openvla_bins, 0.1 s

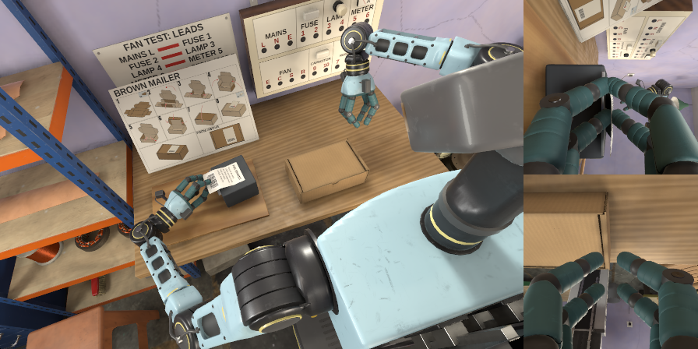R 283 -160 819, 19 84 50, 96 -27 10, 12, tips 18 -14 131, 19 14 131, -19 14 131, -19 -14 131. L -176 20 849, 63 -68 37, -12 -56 -82, 0, tips 19 2 129, 19 -6 131, -19 -4 130, -19 6 130. Base. Camera 1559, -12 -56 -82

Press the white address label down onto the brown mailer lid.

128 128 128 128 128 128 27 128 128 128 128 128 128 128 128 128 128 128 128 128 124 123 128 128 128 0 128 128 128 128 129 127 128 129 127 128 127 127 128 128 128
